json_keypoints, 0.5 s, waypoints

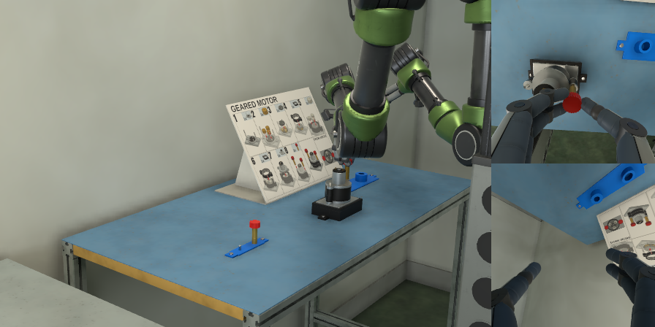R 411 -500 262, 56 -47 -68, 60 80 -7, 89, tips 0 -54 145, 12 53 147, -12 53 147. L 425 -244 140, 0 1 -100, 0 -100 -1, 15, tips 0 18 143, 12 -14 145, -12 -15 145. Base. Camera -541 1368 646, 61 -74 -27, -77 -64 1
{"right": {"points": [343.8, -442.6, 343.8, 378.3, -543.3, 265.9, 443.6, -455.7, 258.5], "thumb": [0.0, -53.7, 145.5], "index": [11.5, 52.6, 146.7], "middle": [-11.5, 53.2, 146.9]}, "left": {"points": [425.0, -245.4, 260.1, 425.4, -261.8, 139.9, 425.3, -226.8, 140.2], "thumb": [0.0, 17.8, 143.4], "index": [11.5, -14.0, 145.1], "middle": [-11.5, -14.7, 145.5]}, "base": [0.0, 0.0, 0.000]}

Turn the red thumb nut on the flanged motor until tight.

{"right": {"points": [343.9, -443.3, 344.5, 378.2, -543.9, 266.3, 443.3, -455.8, 258.6], "thumb": [0.0, -53.8, 145.3], "index": [11.5, 52.6, 146.6], "middle": [-11.5, 53.5, 146.8]}, "left": {"points": [424.3, -244.7, 260.2, 415.5, -248.9, 140.2, 432.8, -238.9, 140.2], "thumb": [0.0, 6.7, 139.4], "index": [11.5, -3.6, 141.6], "middle": [-11.5, -3.2, 141.1]}, "base": [-0.1, 0.2, 0.000]}
